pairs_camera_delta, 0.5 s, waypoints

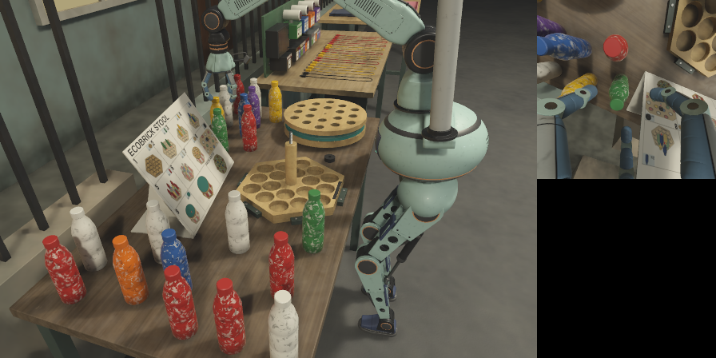R -155 -292 1382, 4 84 53, -33 52 -79, 81, tips 0 -54 147, 39 23 147, -39 23 147. Base. Camera 724, -4 -84 -54

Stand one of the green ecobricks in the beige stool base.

position x=-29 y=+12 z=+19 rotation rx=+0.4 ry=-0.1 rz=+0.2 grip=-29 thumb thumb_x=+0 thumb_y=+20 thumb_z=+0 index index_x=-11 index_y=-6 index_z=+0 middle middle_x=+11 middle_y=-6 middle_z=+0 | base forward=+0 left=+0 turn_left=+0.0
